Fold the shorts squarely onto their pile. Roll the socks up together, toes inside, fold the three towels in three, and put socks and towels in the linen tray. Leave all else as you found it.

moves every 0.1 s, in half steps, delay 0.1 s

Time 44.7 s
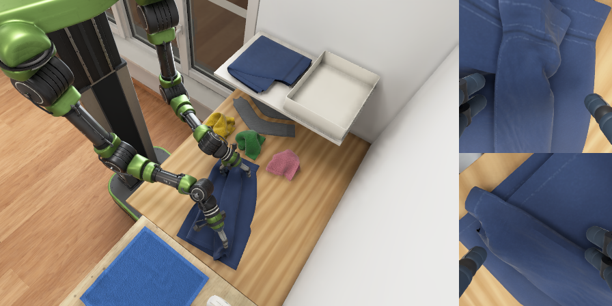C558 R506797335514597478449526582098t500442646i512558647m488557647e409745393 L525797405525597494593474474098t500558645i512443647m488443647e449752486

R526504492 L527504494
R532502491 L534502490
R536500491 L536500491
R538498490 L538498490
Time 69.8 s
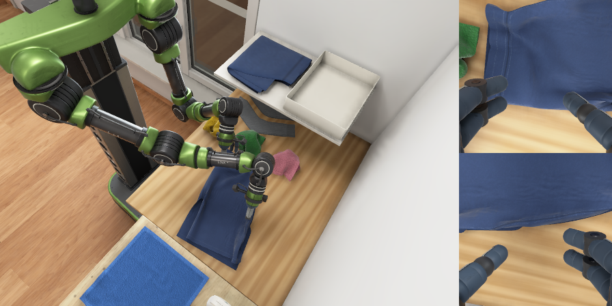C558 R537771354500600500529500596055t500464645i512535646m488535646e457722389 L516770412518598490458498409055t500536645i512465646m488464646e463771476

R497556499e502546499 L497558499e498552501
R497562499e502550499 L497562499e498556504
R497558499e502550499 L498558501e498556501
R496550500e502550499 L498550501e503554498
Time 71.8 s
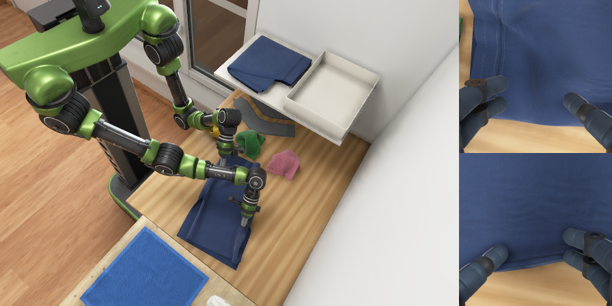C558 R535800355500600500529500596055t500464645i512535646m488535646e455741390 L517785412518598490458498409055t500536645i512465646m488464646e463786476

R497526499
R498516501
hold
R496504500
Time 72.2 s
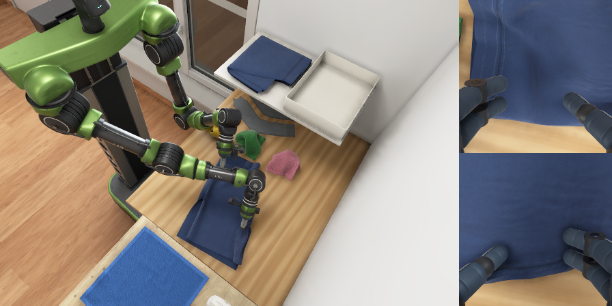C558 R535804355500600500529500596055t500463645i512535646m488535646e455740390 L516784412518598490458498409055t500536645i512465646m488464646e463786476

hold
Rm500501501
Rt500499501
Rt500505500i500495500m500496500
Rm500495500
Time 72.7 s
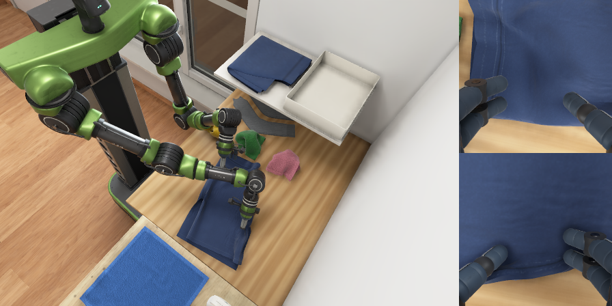C558 R535804355500600500529500596054t500464646i512535646m488535646e455740390 L516785412518598490458498409055t500536645i512465646m488464646e463786476

Rt500505500
Rt500505500i500495500m500495500
Rt500505500
Rt500505500i500495500m500495500
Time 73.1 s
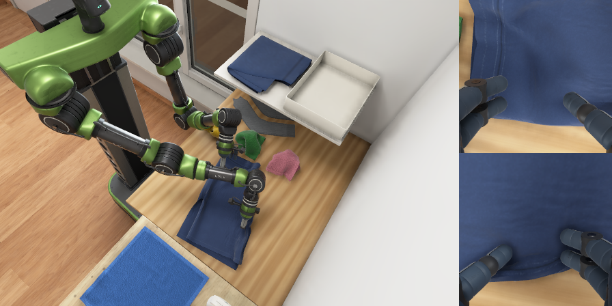C558 R535804355500600500529500596045t500469645i512532646m488531646e455740390 L517785412518598490458498409055t500536645i512465646m488464646e463786476

Rt500505500
Rt500505500i500495500m500495500
Rt500505500
Rt500505500i500495500m500495500
Rt500505500
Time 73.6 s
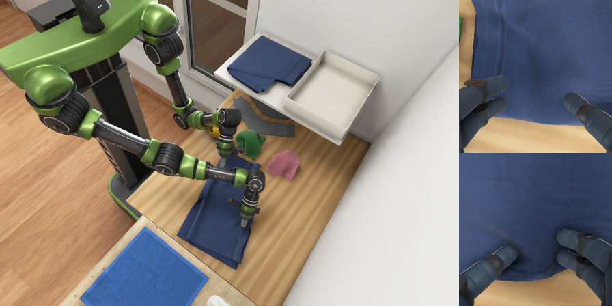C558 R535804355500600500529500596036t500475646i512528646m488528646e455740390 L517784412518598490458498409055t500536645i512465646m488464646e463786476

Rt500505500i500495500m500496500
Rt500505500m500495500
Rt500506500i500495500
Rt500506500i500495500m500495500
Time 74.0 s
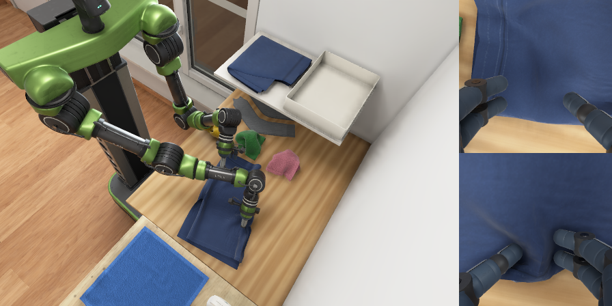C558 R535804355500600500529500596027t500480646i512525647m488524646e455740390 L516784412518598490458498409055t500536645i512465646m488464646e463786476

R496504500t500506499i500495500m500495500
Rt500506499i500495500m500495500
Rt500506499i500495500m500495500
Rt500505500i500495500m500495500
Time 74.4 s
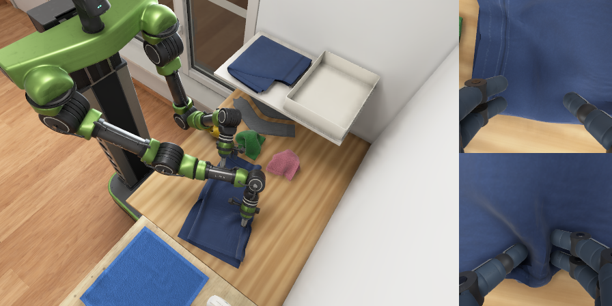C558 R535804355500600500529500596019t500485645i512522647m488521647e455740390 L516784412518598490458498409055t500536645i512465646m488464646e463786476

Rt500505500i500495500m500495500
Rt500505500i500495500m500495500
Rt500506500i500494500m500495500
Rt500506500m500494500
Rt500507499i500494499
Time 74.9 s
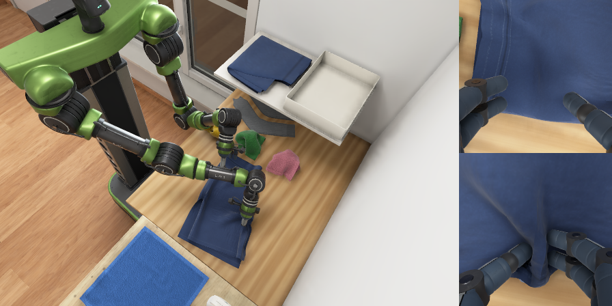C558 R535803355500600500529500596012t500489646i512518647m488518647e455740390 L516784412518598490458498409055t500536645i512465646m488464646e463786476

Rt500502499i500493499m500493499
Rm500498499
Ri500494499m500498499
Rt500503499i500498499m500497499
Rt500515493i500490496m500488496
Rt500525486i500481492m500480492
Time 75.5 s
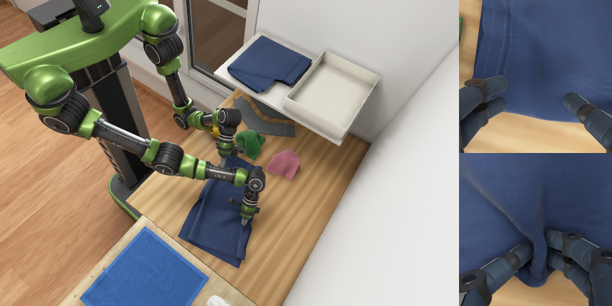C558 R535803355500600500529500596007t500491646i512515647m488516647e455740390 L517784412518598490458498409055t500536645i512465646m488464646e463786476

Rt500531480i500475488m500474488
Rt500528482
Rt500527482
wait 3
R495500499506500499500 L496498498
R495494499513500495500 L495500496501500502500
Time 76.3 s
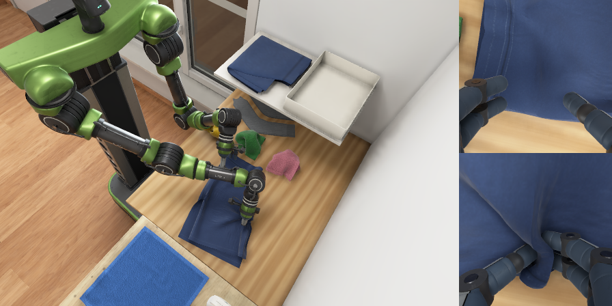C558 R535804355500600500529500596002t500494644i512513646m488514646e455741390 L516784412518598490458498409055t500536645i512465646m488464646e463786476

R495488496522500490500 L491500489502500503500
R495480496531500485500 L488500484502500503500
R495478496534500483500 L483502475503500505500
R495476496536500482500 L480504470503500505500
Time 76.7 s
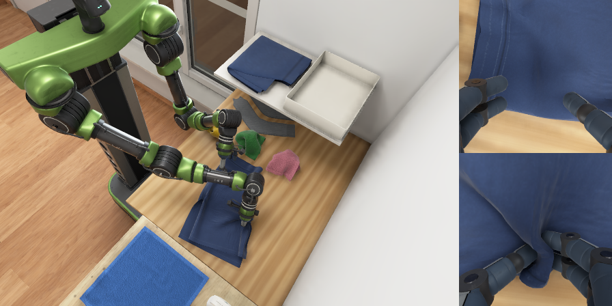C558 R535802355506599513529486595002t500495644i512513646m488514646e452744386 L516785410516598490458498409055t500536645i512465646m488464646e464785475

R495480496537500481500 L477504464503500505500
R495484496537500481500 L473504460503500505500
R496488498537500481500 L466506448504500507500
R496490498536500482500 L458508439504502507500
